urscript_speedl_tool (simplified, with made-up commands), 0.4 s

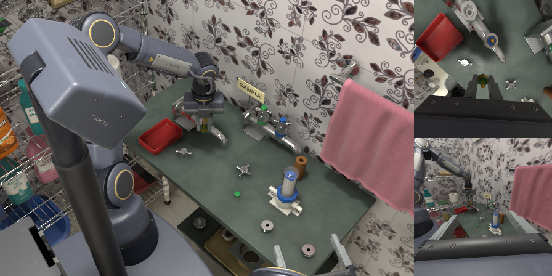R 200 829 437, -18 7 98, 98 -6 18, 110. L -13 985 922, 0 100 0, 100 0 2, 21. Base. Camera 1123, 0 75 66, 100 0 0

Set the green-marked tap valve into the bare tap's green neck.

right: speedl(in_tool([0.000, 0.000, 0.000, 0.00, 0.00, 0.00]), a=5)
right: rq_move(0)
left: speedl(in_tool([0.227, -0.067, -0.042, 0.00, -0.01, -0.40]), a=5)
left: rq_move(213)
set_base([0.000, 0.000, 0.000])
